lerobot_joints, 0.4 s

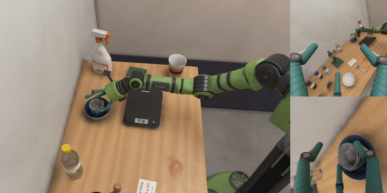R joints 8 38 39 61 -141 39 10, 462 -734 84, 68 -47 -56, -73 -55 -41, 80. L joints 43 24 -4 116 -80 78 -21, 453 53 475, 16 -98 -10, -99 -16 2, 102. Torso joints 887. Camera 838 -26 1120, -43 -44 -79, -75 67 4
{"right_j1.pos": 8.5, "right_j2.pos": 37.9, "right_j3.pos": 39.1, "right_j4.pos": 61.0, "right_j5.pos": -141.4, "right_j6.pos": 39.2, "right_j7.pos": 9.9, "right_grip.pos": 79, "left_j1.pos": 42.9, "left_j2.pos": 24.3, "left_j3.pos": -4.4, "left_j4.pos": 115.8, "left_j5.pos": -80.4, "left_j6.pos": 77.7, "left_j7.pos": -20.6, "left_grip.pos": 100, "t1.pos": 886.9}

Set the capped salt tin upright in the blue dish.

{"right_j1.pos": 8.9, "right_j2.pos": 37.6, "right_j3.pos": 38.5, "right_j4.pos": 58.9, "right_j5.pos": -140.6, "right_j6.pos": 37.3, "right_j7.pos": 8.7, "right_grip.pos": 57, "left_j1.pos": 42.8, "left_j2.pos": 24.3, "left_j3.pos": -4.4, "left_j4.pos": 115.8, "left_j5.pos": -80.3, "left_j6.pos": 77.7, "left_j7.pos": -20.6, "left_grip.pos": 100, "t1.pos": 886.9}
